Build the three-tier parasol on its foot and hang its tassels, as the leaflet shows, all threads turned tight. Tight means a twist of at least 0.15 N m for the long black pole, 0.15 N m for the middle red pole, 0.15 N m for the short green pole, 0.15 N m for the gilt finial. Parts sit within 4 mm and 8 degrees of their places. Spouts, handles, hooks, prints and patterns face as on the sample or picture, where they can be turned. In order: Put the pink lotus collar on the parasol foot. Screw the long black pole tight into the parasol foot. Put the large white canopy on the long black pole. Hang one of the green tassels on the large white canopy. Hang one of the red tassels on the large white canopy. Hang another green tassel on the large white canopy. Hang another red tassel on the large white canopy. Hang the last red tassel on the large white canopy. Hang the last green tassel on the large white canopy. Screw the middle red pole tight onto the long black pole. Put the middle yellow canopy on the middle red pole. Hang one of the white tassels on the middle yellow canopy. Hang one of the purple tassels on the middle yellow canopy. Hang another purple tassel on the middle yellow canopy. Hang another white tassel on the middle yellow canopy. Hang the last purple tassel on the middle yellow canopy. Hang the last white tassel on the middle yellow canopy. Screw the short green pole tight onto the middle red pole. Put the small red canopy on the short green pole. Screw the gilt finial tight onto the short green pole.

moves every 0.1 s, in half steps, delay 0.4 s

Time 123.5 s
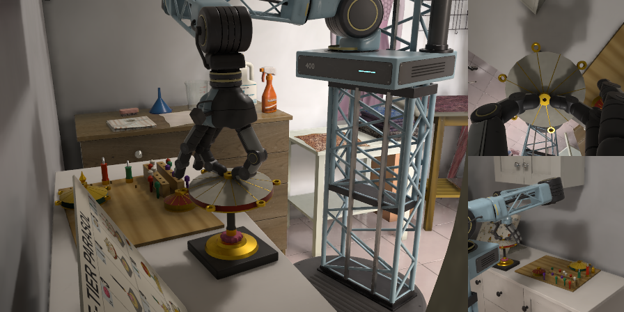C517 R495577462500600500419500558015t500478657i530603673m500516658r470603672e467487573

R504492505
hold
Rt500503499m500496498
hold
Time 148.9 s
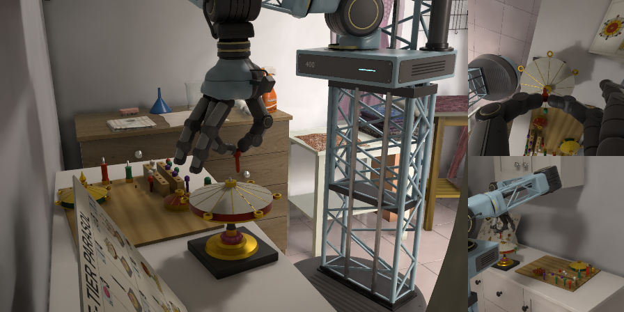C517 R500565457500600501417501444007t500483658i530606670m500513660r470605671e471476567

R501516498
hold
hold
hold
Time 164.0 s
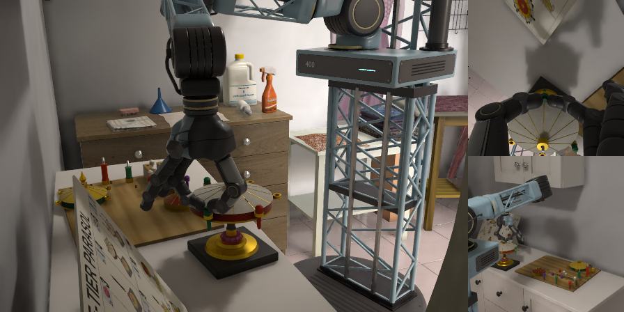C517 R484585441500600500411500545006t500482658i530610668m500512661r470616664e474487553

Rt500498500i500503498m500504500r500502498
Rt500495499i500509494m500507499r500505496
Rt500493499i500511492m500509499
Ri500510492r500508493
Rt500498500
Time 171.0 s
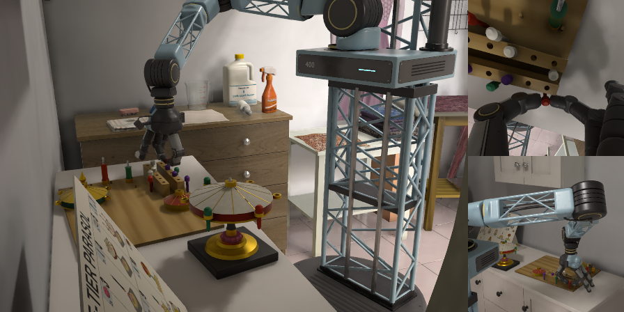C517 R447611586500600500439500579011t500481658i530612667m500515660r470612667e488483676

R500448500e512468507
R508438486500498500500e509468500
R521440461498494499500e500466487
R536448433500492500500e486468467
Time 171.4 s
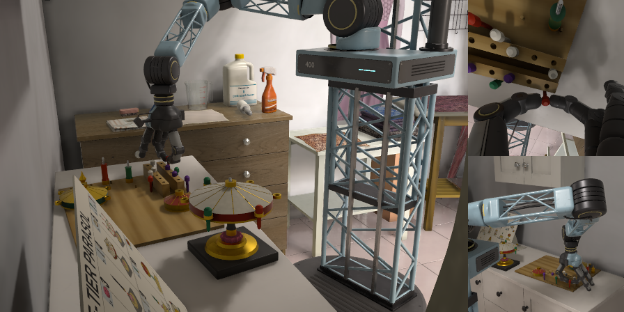C517 R447608586500600500438500579011t500481658i530612667m500515660r470611668e488482676

R548464417501490498500e473478453
R554476409501490498500e464490441
R554480404498488499500e464490437
R557480404498488499500e464490432
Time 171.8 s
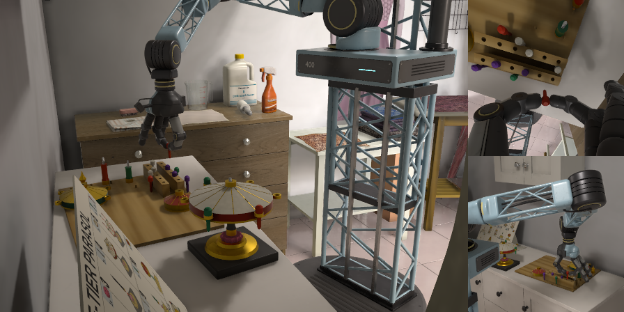C517 R449596581500600500436500577011t500481658i530612667m500515660r470611668e490474676

R556480405500488500500e463494430
R556480405500488500500e463498425
R554480404498488499500e466498425
R556480405499488497500e467496418
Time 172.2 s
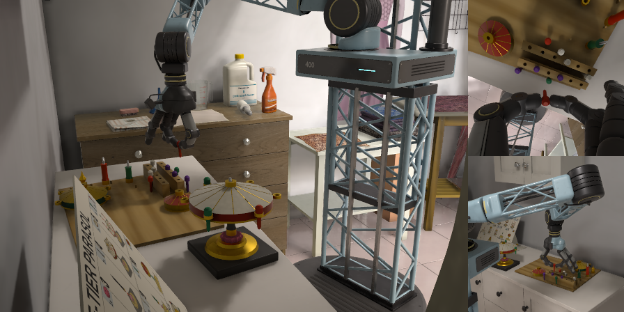C517 R460591563500600500431500572011t500481658i530612667m500515660r470611668e484471665

R556480405501488498500e468498417
R554480404500488500500e472496414
R553480406498488499500e476498410
R553478406498490499500e479498409
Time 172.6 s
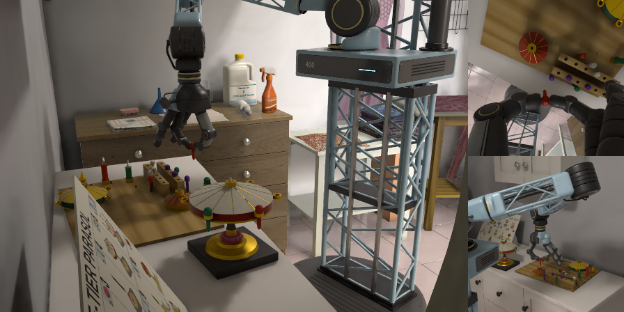C517 R471587543500600500425500566011t500481658i530612667m500515660r470611668e476469650

R554478404500490500500e481502405
R554480404500488500500e485502403
R555480407498488499500e489502403
R555478407498488499500e494500403
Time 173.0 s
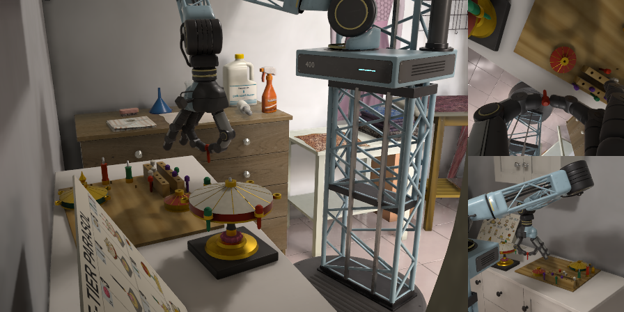C517 R482583524500600500420500560011t500481658i530612667m500515660r470611668e471468632

R555478407498488499500e497502401
R553482408500488500500e501504402
R550484413500490500500e504502409
R539496432498494499500e505506428
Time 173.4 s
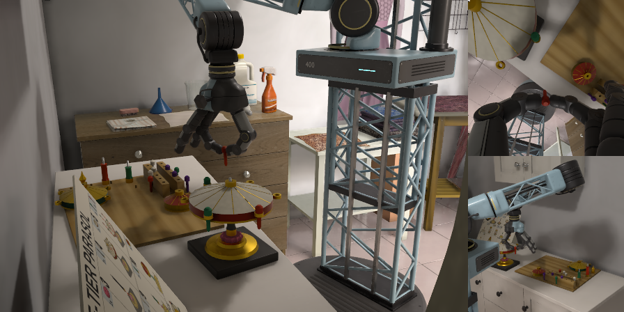C517 R493579505500600500416500554011t500481658i530612667m500515660r470611668e467468612

R523512462498496499500e501514457
R508522489e498518483
Re497512496
R500504500
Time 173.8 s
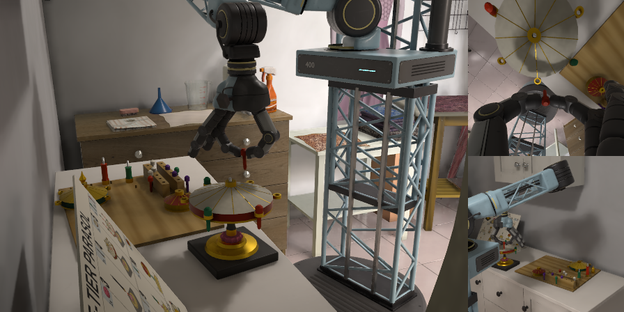C517 R504575487500600501412500547011t500481658i530612667m500515660r470611668e467469592

hold
hold
hold
hold
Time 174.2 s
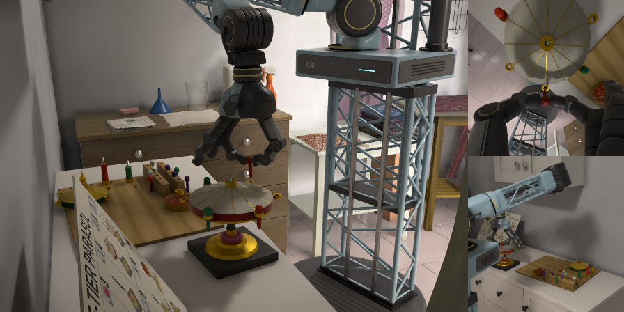C517 R506578484501600500411501546011t500481658i530612667m500515660r470611668e467471586

hold
R497506501
R496514500
R496520500i500499501m500496498
R498522499
R501524498e497518494
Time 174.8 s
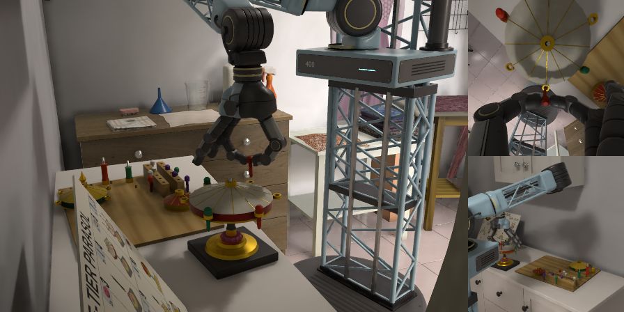C517 R506578484501600500411501546011t500481658i530612667m500515660r470611668e467471586

R503528499e498520492
R503530499e498520492
R502526501e499516490
Re498510495
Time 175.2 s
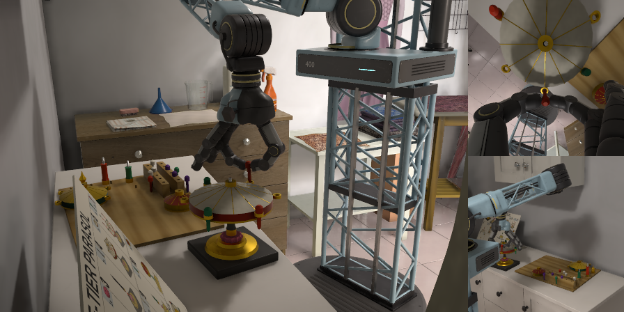C517 R505582484501600500411501546011t500481658i530611668m500515660r470611668e467473585

R500504500
hold
hold
R500500500500498500500t500501500m500498499
